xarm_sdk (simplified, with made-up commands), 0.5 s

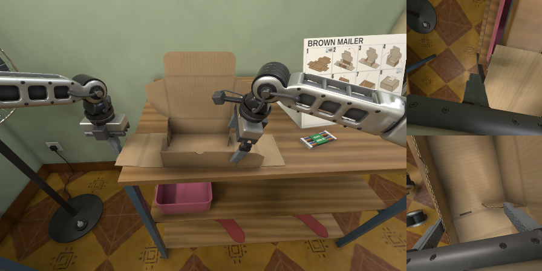R 488 -88 63, 22 20 -95, 98 -4 22, 110. L 514 277 3, 0 0 -100, 0 -100 0, 0. Base. Head 0 42. Camera 122 0 411, 74 0 -67, 0 -100 0
right.set_servo_cartesian([487.6, -88.2, 63.0, 167.2, -11.9, 90.5])
right.set_gripper_position(850)
left.set_servo_cartesian([513.7, 277.1, 3.0, 179.9, 0.2, 0.0])
left.set_gripper_position(0)
base.move(0.0, 0.0, 0.0)
head.move(-0.1, 42.0)

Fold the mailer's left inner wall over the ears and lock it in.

right.set_servo_cartesian([484.2, -90.2, 47.2, 170.8, -11.2, 89.5])
right.set_gripper_position(848)
left.set_servo_cartesian([514.5, 265.6, 2.2, 179.9, 0.2, -0.1])
left.set_gripper_position(1)
base.move(0.1, 0.0, 0.0)
